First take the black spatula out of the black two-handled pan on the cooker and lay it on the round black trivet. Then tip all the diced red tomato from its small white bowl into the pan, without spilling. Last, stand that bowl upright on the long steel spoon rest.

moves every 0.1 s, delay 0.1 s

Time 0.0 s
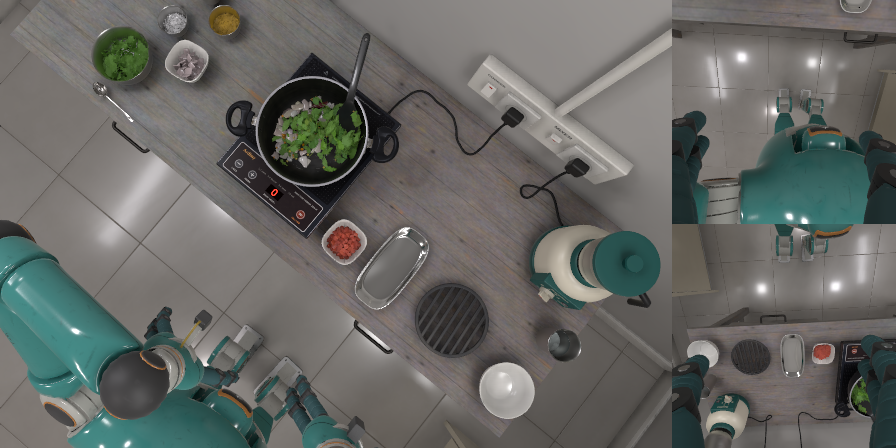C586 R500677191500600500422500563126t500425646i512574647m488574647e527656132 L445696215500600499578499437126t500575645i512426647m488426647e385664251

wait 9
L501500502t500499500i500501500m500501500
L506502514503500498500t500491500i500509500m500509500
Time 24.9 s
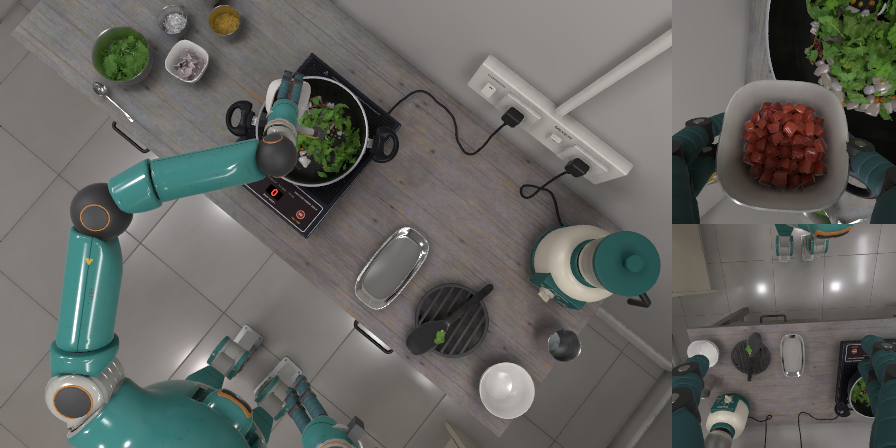C586 R500677192500600500422500563126t500425646i512574647m488574647e527656132 L475747334495570571465566433081t500550645i512450647m488454647e407697269

L507499494514500513500e523497493
L506498493513500512500e522501494
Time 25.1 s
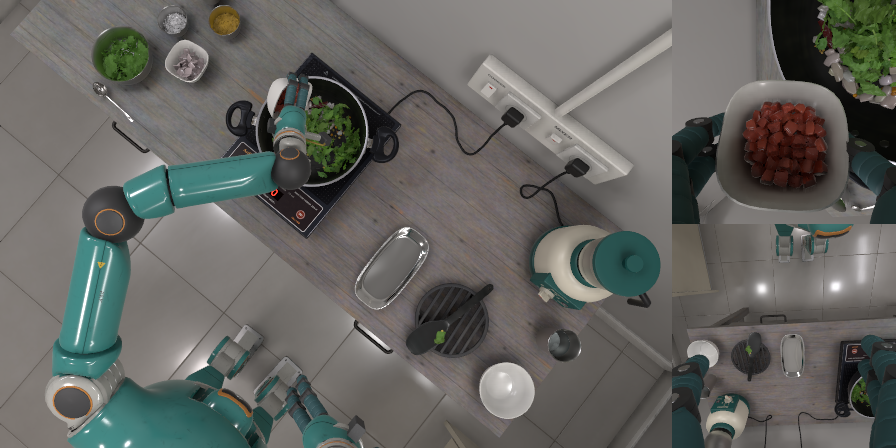C586 R500677191500600500422500563126t500425646i512574647m488574647e527656133 L476747333489561579458569441081t500550645i512450647m488454647e412696267

L506498493513499512500e522502493
L506500493512499512500
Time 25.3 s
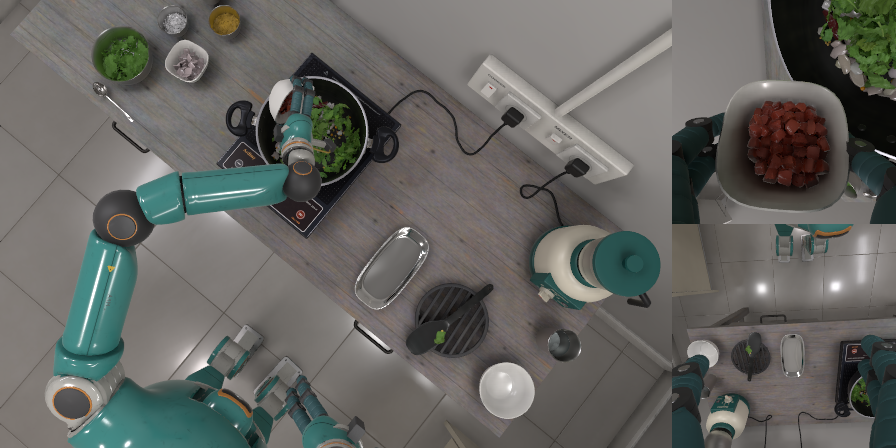C586 R500677191500600500422500563126t500425646i512574647m488574647e527656133 L477747331484552584452570447081t500550645i512450647m488454647e416697266

L507499493512500512500
L506501493512500512500
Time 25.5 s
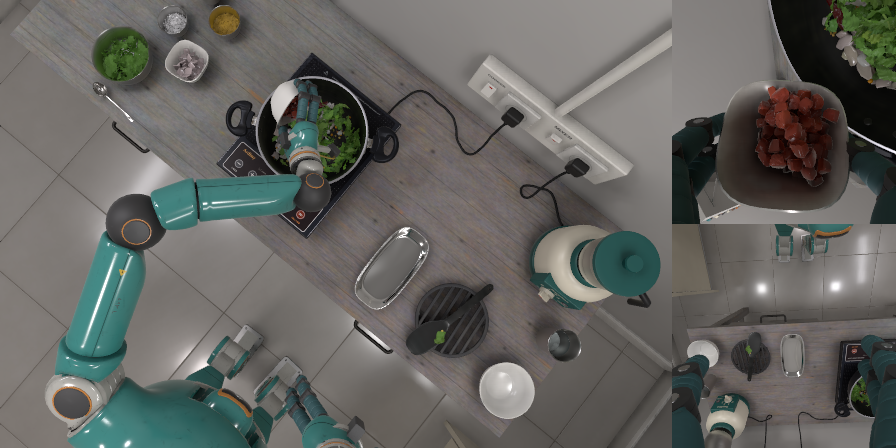C586 R500677191500600500422500563126t500425646i512574647m488574647e527656133 L478746330480542588446571454081t500550645i512450647m488454647e421698264

L506501493512500512500t500471497i500530495m500525497
L506501493512500512500
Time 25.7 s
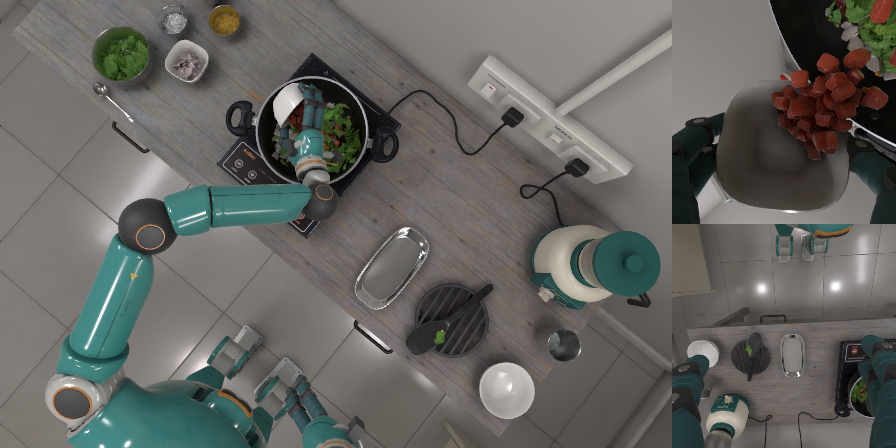C586 R500677191500600500422500563126t500425646i512574647m488574647e527656133 L480746329476532592440569460081t500550645i512450647m488454647e425699262

L506501493513500511500
L506502493513499511500
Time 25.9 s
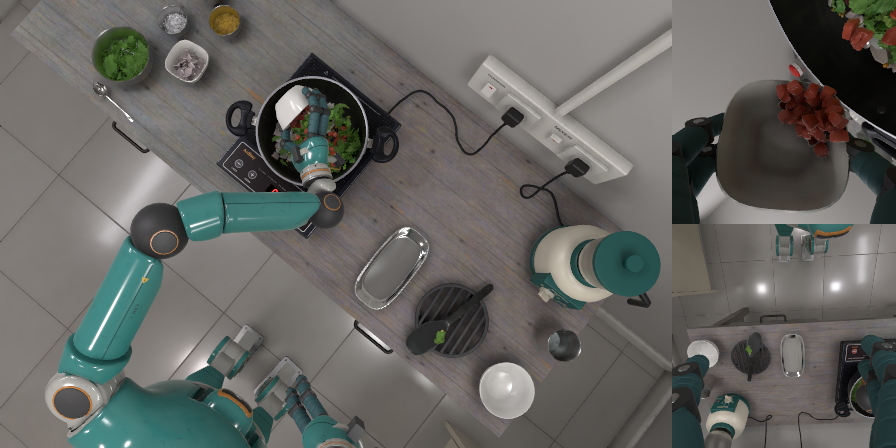C586 R500677191500600500422500563126t500425646i512574647m488574647e527656133 L481746327474521594434568467081t500550645i512450646m488454647e429701260

L506503493512499512500
L506503494512500512500
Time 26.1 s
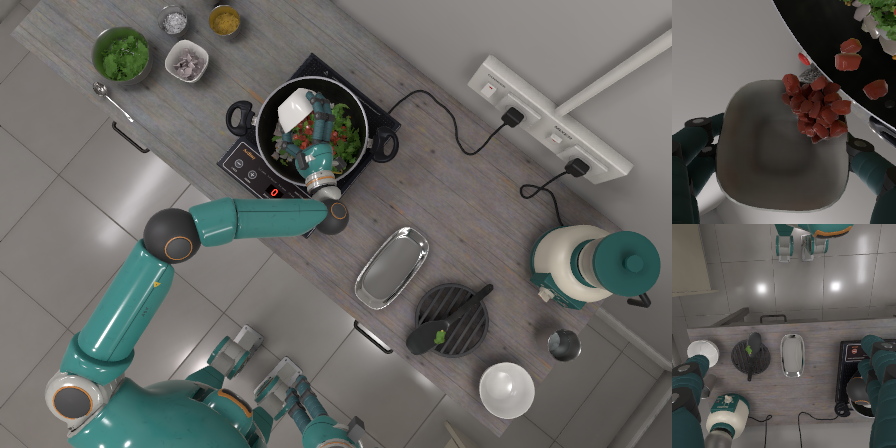C586 R500677191500600500422500563126t500425646i512574647m488574647e527656133 L482746326472509596428564473081t500550645i512450646m488454647e434704258

L506502494512500512500
L505503494512500511500
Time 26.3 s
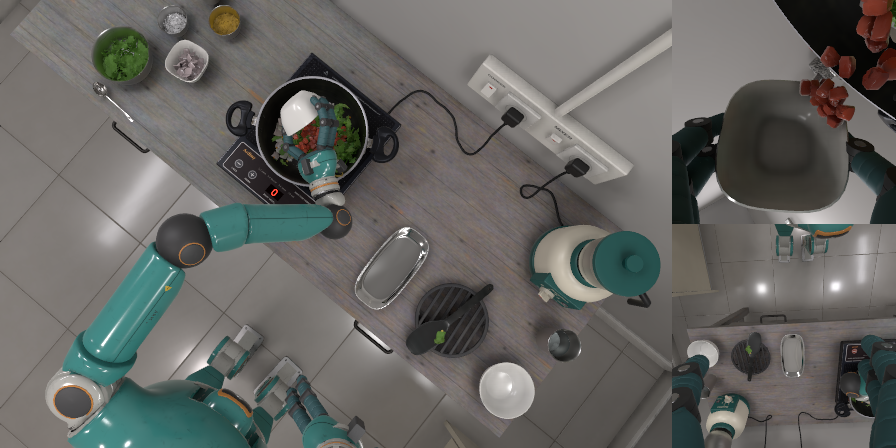C586 R500677191500600500422500563126t500425646i512574647m488574647e527656133 L483746325472498596423560479081t500550645i512450646m488454647e437707256

L504503495510500509500
L503502496508500507500
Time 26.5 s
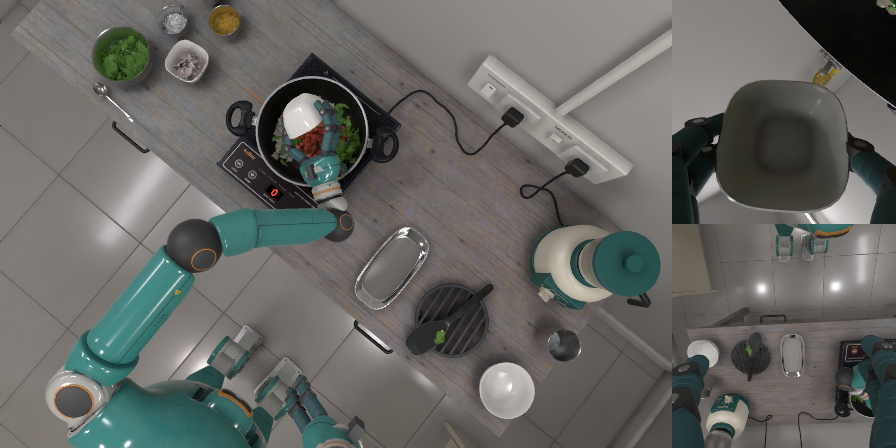C586 R500677191500600500422500563126t500425646i512574647m488574647e527656133 L484747323473488596419556484081t500550645i512450646m488454647e440711255

L502501498504500505500
hold
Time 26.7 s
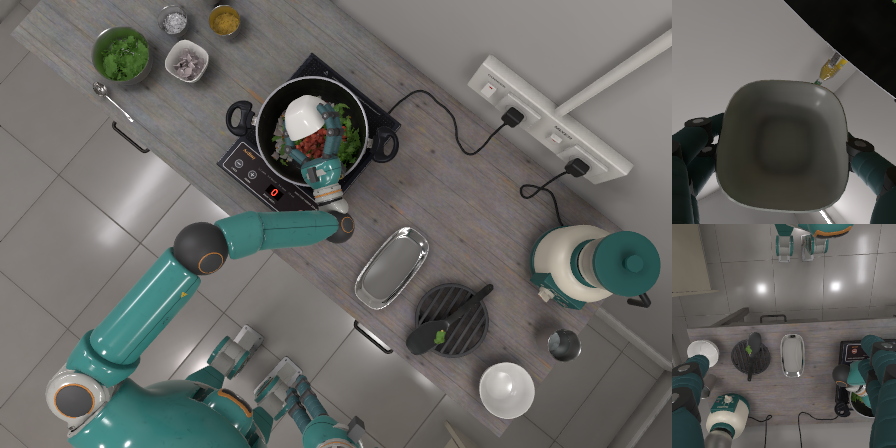C586 R500677191500600500422500563126t500425646i512574647m488574647e527656133 L485747323473484595417553486081t500550645i512450646m488454647e441712254

L500499500500500500500
hold
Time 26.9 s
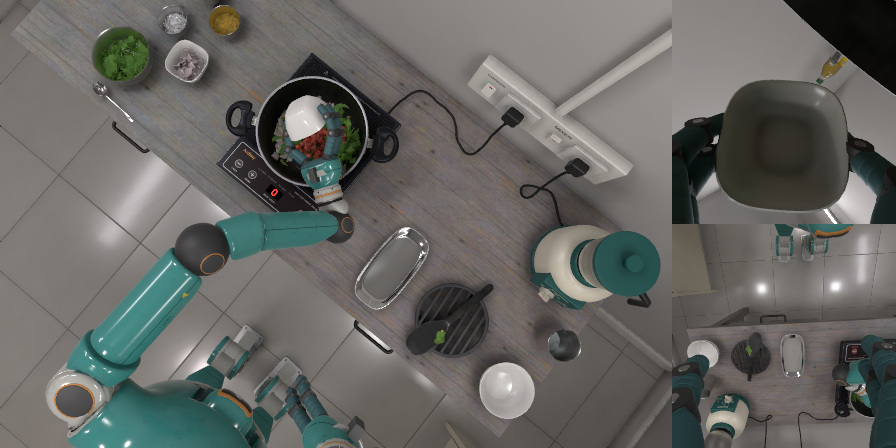C586 R500677191500600500422500563126t500425646i512574647m488574647e527656133 L485747323474484595416553486081t500550645i512450646m488454647e441712254

L500499500499500499500
L498494502496500495500
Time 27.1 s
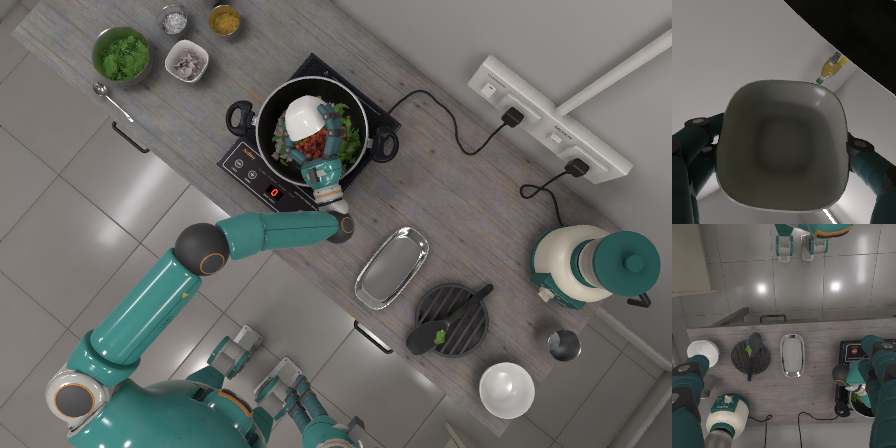C586 R500677191500600500422500563126t500425646i512574647m488574647e527656133 L485747323473484595417553486081t500550645i512450646m488454647e441712254

L496489504491500491500
L496483504486500487500
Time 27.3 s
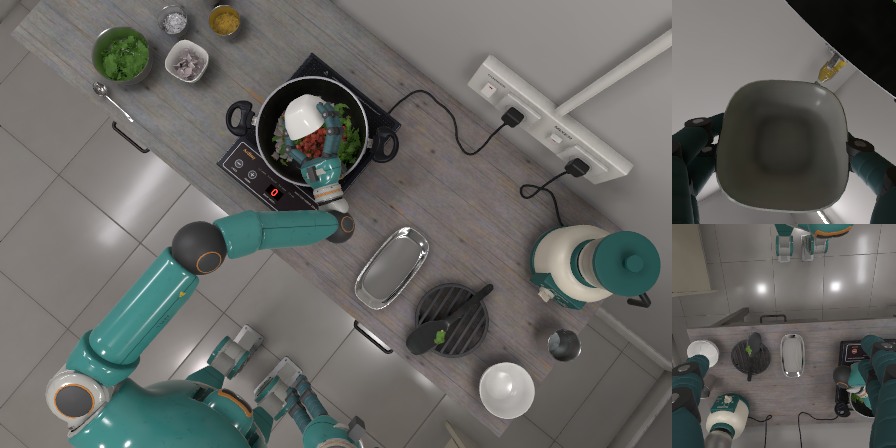C586 R500677191500600500422500563126t500425646i512574647m488574647e527656133 L484745324472492596420558482081t500550645i512450646m488454647e439708255

L498480500484500483500
L502478493483500481500
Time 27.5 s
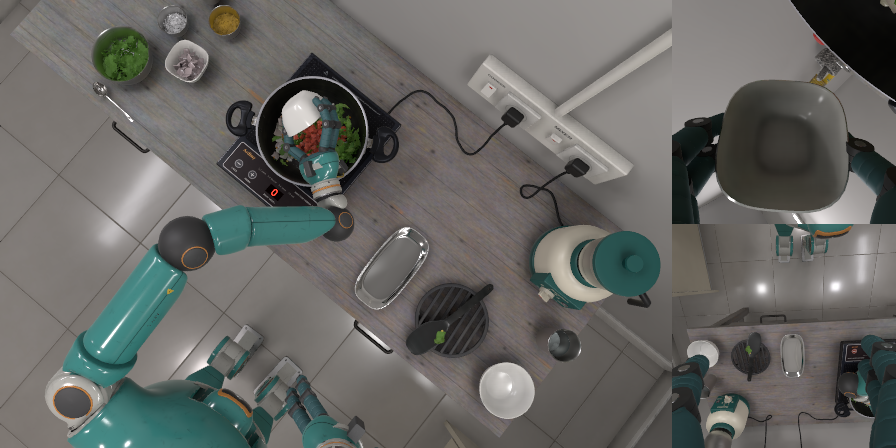C586 R500677191500600500422500563126t500425646i512574647m488574647e527656133 L484741324472507596428564474081t500550645i512450646m488454647e435702257

L507479487483499481500
L513479479483499481500
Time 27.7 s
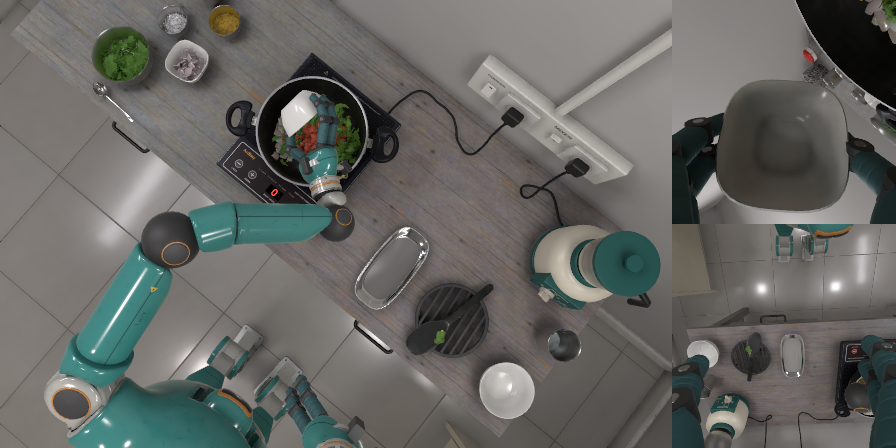C586 R500677191500600500422500563126t500425646i512574647m488574647e527656133 L485737321474523594438570465081t500550645i512450646m488454647e431696258

L518480472484498481500
L521479467485498481500
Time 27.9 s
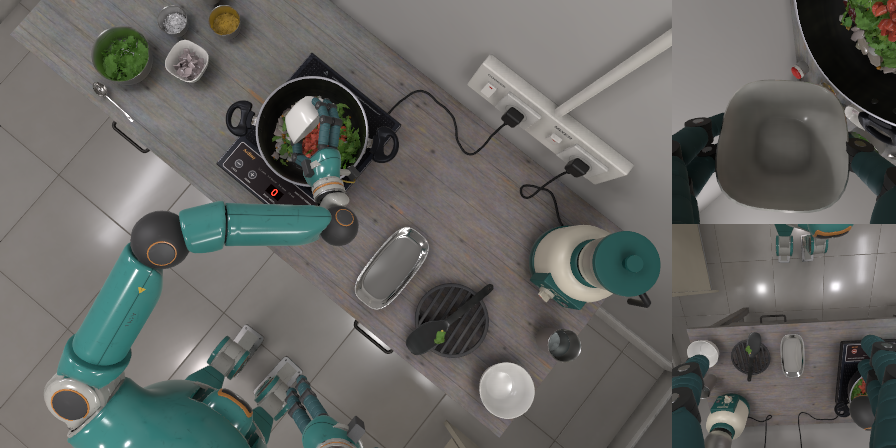C586 R500677191500600500422500563126t500425646i512574647m488574647e527656133 L489733315477538589449573455081t500550645i512450646m488454647e430692257

L523481465485498481500
L523484464484497481500
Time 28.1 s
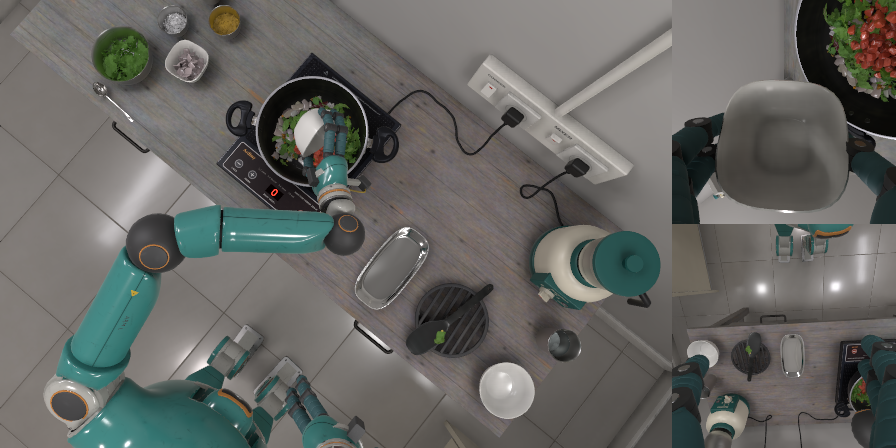C586 R500677191500600500422500563126t500425646i512574647m488574647e527656133 L494729307482551584460574446081t500550645i512450646m488454647e430689255

L523488464484497480500
L523493464485498480500
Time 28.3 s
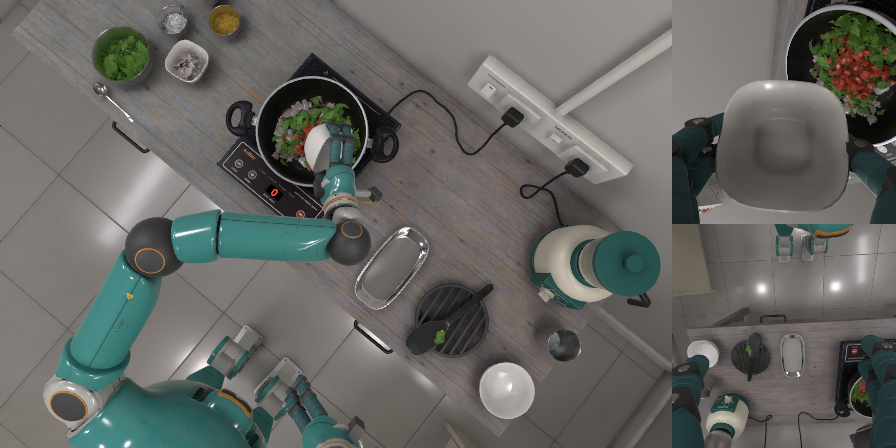C586 R500677191500600500422500563126t500425646i512574647m488574647e527656133 L499727299489563577472572436081t500550645i512450646m488454647e431687254

L523499464485498481500
L523507464485497481500
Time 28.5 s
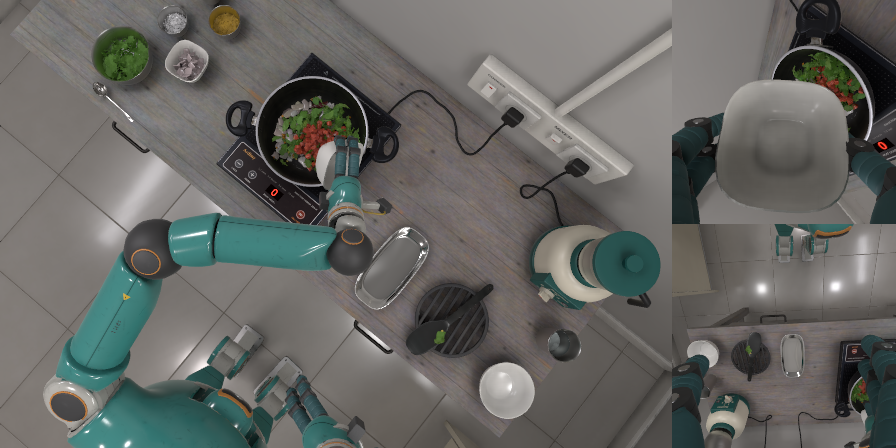C586 R500677191500600500422500563126t500425646i512574647m488574647e527656133 L504727291498573569484567428081t500550645i512450646m488454647e431687253

L523515465485497480500
L523522465485498480500
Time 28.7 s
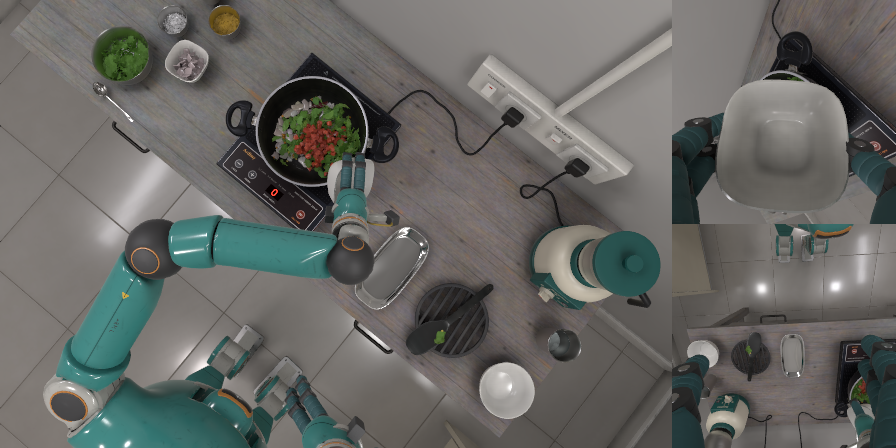C586 R500677191500600500422500563126t500425646i512574647m488574647e527656133 L509730283507580560495560420081t500550645i512450646m488454647e431688254

L523527465485498480500
L523535465485498480500
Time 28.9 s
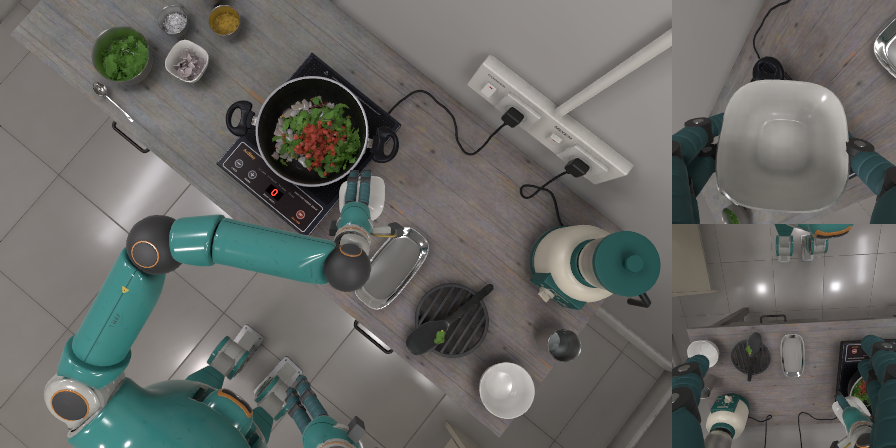C586 R500677191500600500422500563126t500425646i512574647m488574647e527656133 L515736275519584551505551414081t500550645i512450646m488454647e430692256

L523541465484498480500
L523545466484498481500
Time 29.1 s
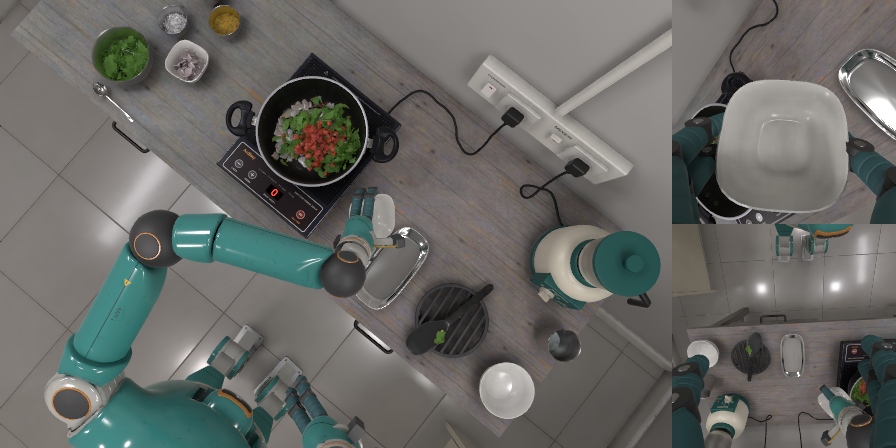C586 R500677191500600500422500563126t500425646i512574647m488574647e527656133 L520745267531586541513539409081t500550645i512450646m488454647e429697259

L523547467485497481500
L523549467486497481500
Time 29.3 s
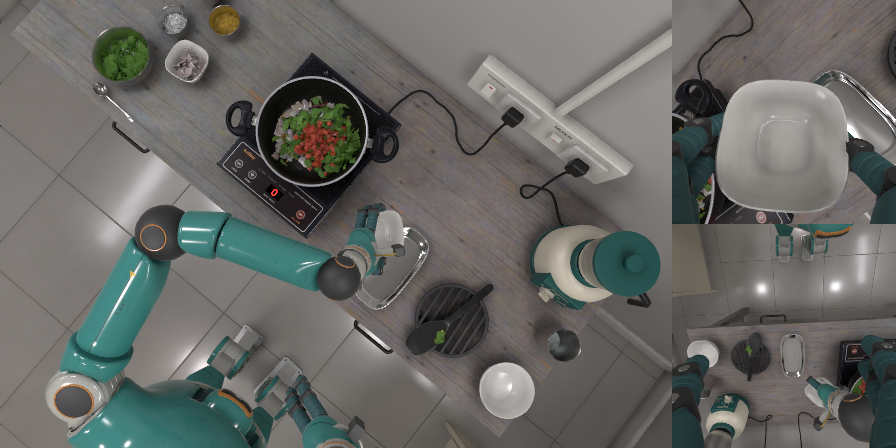C586 R500677191500600500422500563126t500425646i512574647m488574647e527656133 L525755259542585532519526405081t500550645i512450646m488454647e429705262

L521548468487498482500
L516540474489499485500
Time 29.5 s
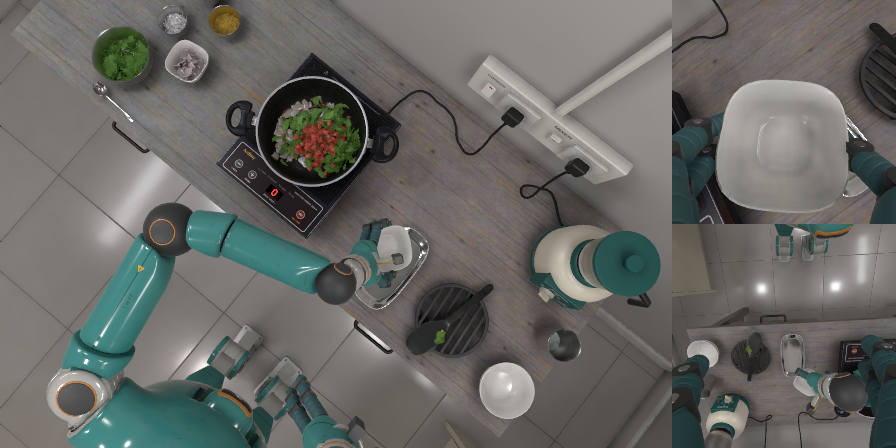C586 R500677191500600500422500563126t500425646i512574647m488574647e527656133 L530766252552582524524513404081t500550645i512450646m488453647e429713263

L512532482492499489500
L508537488495499493500
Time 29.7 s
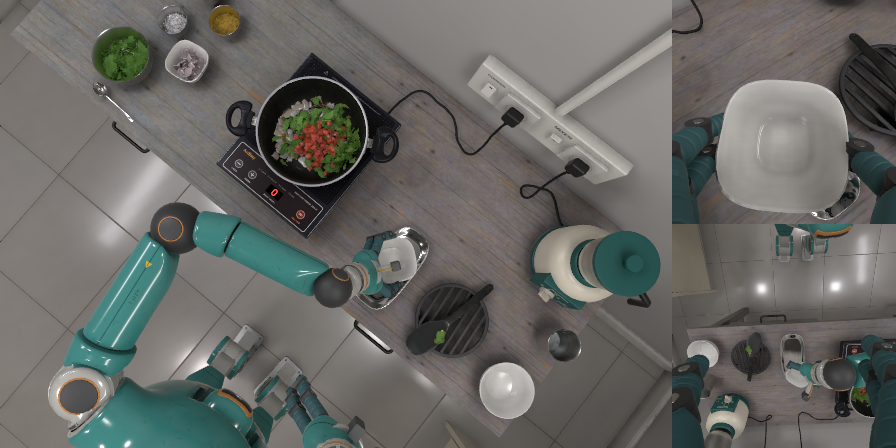C586 R500677191500600500422500563126t500425646i512574647m488574647e527656133 L533772247559578519525505403081t500550645i512450646m488453647e429719264

L506545492496499495500
L503542496
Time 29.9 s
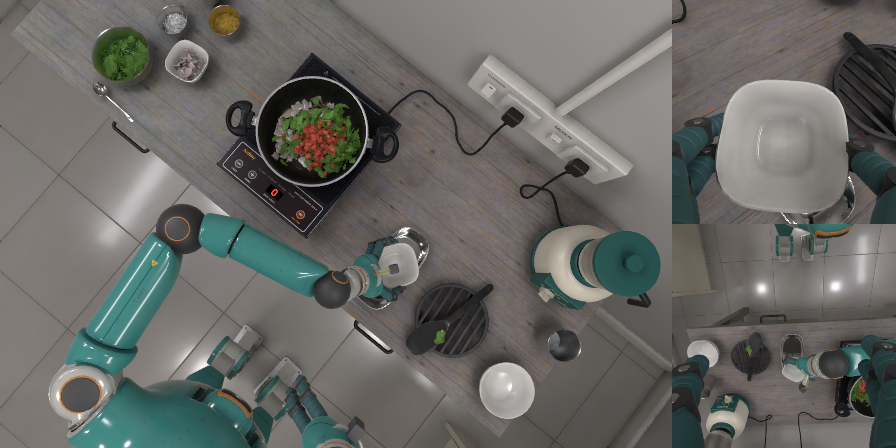C586 R500677191500600500422500563126t500425646i512574647m488574647e527656133 L534782245562577517526501403081t500550645i512450646m488453647e429727263

L501531499
L500520500
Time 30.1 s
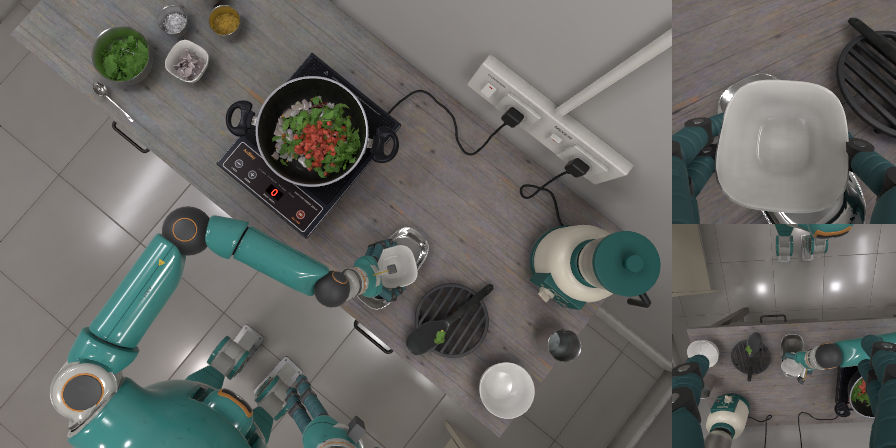C586 R500677192500600500422500563126t500425646i512574647m488574647e527656133 L534789245562576517526500403081t500550645i512450646m488453647e430731263

L500513501
hold
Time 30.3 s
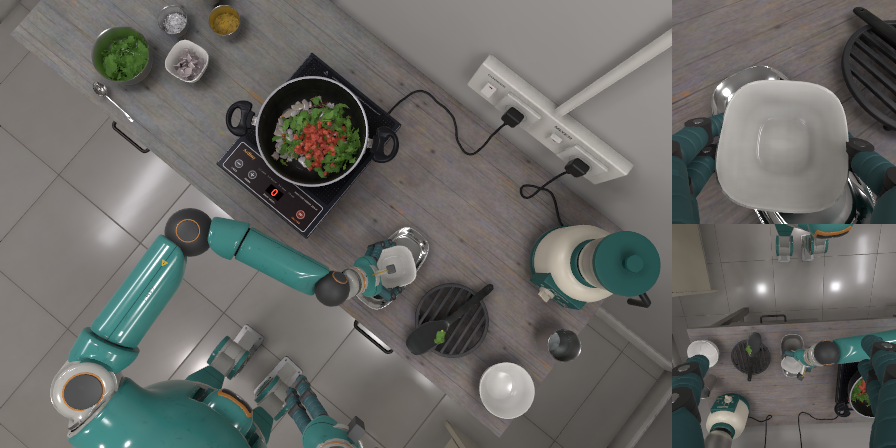C586 R500677191500600500422500563126t500425646i512574647m488574647e527656133 L534792245562576517526500403081t500550645i512450646m488453647e430733263

L500501500
hold
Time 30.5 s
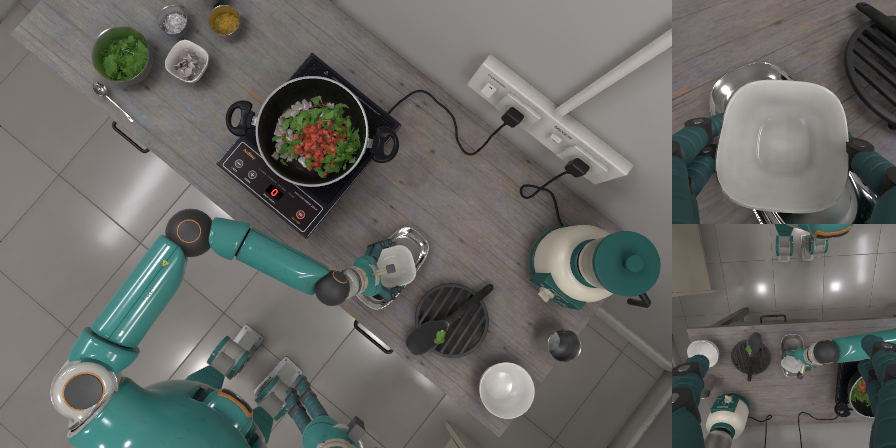C586 R500677191500600500422500563126t500425646i512574647m488574647e527656133 L534793245562576517526500403081t500550645i512450646m488453647e430733263

hold
L500500500t500486500i500516499m500513499
Lt500499500i500500501m500500501
Lt500501500i500499500m500499500
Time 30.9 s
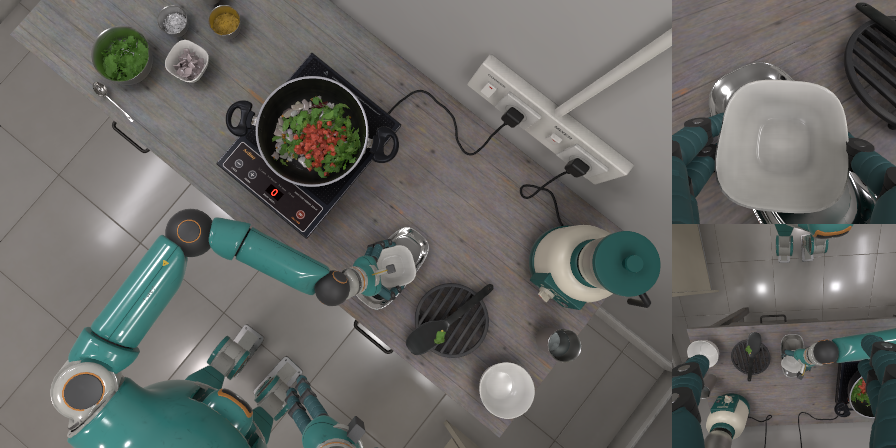C586 R500677191500600500422500563126t500425646i512574647m488574647e527656133 L534793245562576517526500403083t500551645i512449646m488452647e430733263

Lt500502500i500498500m500498500
Lt500503500i500497500m500497500
